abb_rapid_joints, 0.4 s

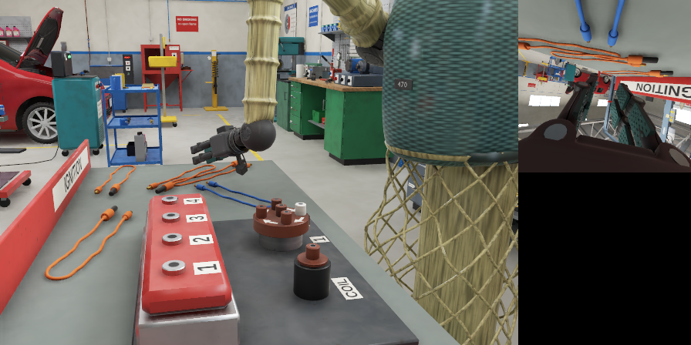R joints 123 -10 10 115 -88 -72 -2, 661 -280 110, 23 -90 -37, 97 21 10, 34. Torso joints 732. Base. Camera 1167 868 384, -50 -83 -25, -86 51 0
MoveAbsJ [122.7,-10.0,10.5,114.8,-87.8,-72.2,-1.8], vmax, fine, tool0;
g_MoveTo 34.1;
Set_torso [731.7];
Set_base [0.0,0.0,0.0];

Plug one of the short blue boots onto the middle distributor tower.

MoveAbsJ [118.0,-11.3,9.1,113.5,-90.6,-74.1,-4.3], vmax, fine, tool0;
Set_base [0.1,0.0,0.0];
